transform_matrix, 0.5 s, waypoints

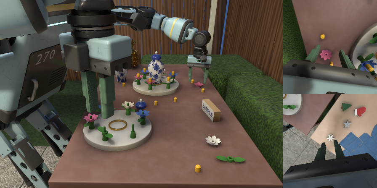R 483 -380 282, 0 0 -100, 94 -35 0, 27. L 593 443 50, -1 0 -100, -100 -3 1, 62. Base. Camera 657 -695 461, -28 87 -40, 95 30 -1
right matrix: 0.351 0.936 0.002 0.483 0.936 -0.351 -0.002 -0.380 -0.002 0.002 -1.000 0.282; gripper: 0.027
left matrix: 0.025 -1.000 -0.007 0.593 -1.000 -0.025 -0.002 0.443 0.002 0.007 -1.000 0.050; gripper: 0.062
base: 0.000 0.000 0.000

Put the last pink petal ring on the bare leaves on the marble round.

right matrix: 0.351 0.936 0.001 0.483 0.936 -0.351 -0.002 -0.380 -0.002 0.002 -1.000 0.282
left matrix: 0.043 -0.999 0.002 0.599 -0.999 -0.043 -0.003 0.484 0.003 -0.002 -1.000 0.040
